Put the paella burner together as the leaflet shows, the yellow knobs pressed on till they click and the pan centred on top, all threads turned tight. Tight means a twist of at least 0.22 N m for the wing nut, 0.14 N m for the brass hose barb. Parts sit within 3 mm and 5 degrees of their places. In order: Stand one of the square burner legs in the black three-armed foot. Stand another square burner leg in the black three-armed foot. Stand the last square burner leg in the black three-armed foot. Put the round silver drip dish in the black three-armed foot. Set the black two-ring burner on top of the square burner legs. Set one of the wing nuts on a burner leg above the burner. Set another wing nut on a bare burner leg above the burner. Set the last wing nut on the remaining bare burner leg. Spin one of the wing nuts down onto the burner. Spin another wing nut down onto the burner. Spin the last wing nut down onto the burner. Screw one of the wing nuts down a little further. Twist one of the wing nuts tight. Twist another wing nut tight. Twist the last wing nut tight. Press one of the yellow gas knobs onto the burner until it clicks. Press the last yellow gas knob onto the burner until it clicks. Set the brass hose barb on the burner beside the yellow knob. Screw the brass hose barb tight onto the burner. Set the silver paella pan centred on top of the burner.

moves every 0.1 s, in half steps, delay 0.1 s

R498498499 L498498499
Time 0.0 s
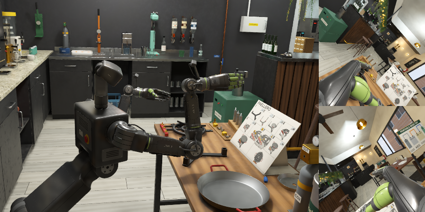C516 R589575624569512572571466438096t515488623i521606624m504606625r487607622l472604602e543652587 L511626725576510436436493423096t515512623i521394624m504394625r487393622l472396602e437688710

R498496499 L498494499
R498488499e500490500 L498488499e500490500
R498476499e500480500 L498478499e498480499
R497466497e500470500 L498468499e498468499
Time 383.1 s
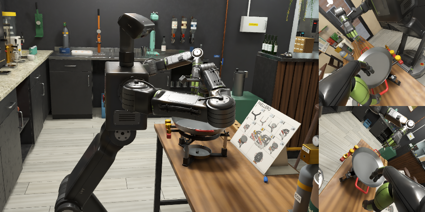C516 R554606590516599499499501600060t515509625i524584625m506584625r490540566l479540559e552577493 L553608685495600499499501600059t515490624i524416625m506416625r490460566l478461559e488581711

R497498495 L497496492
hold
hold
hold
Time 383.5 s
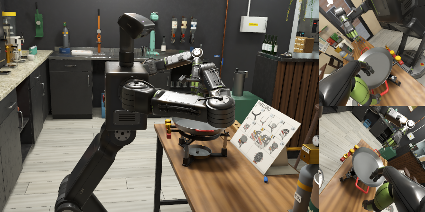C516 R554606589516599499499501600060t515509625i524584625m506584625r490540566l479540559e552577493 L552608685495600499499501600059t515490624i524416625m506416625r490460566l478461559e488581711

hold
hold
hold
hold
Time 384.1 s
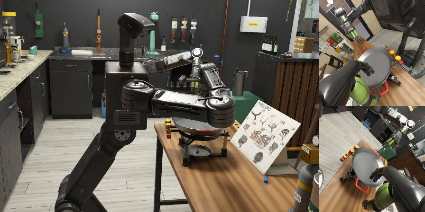C516 R554606589516599499499501600060t515509625i524584625m506584625r490540566l479540559e552577493 L552608685495600499499501600059t515490624i524416625m506416625r490460566l478461559e488581711

done
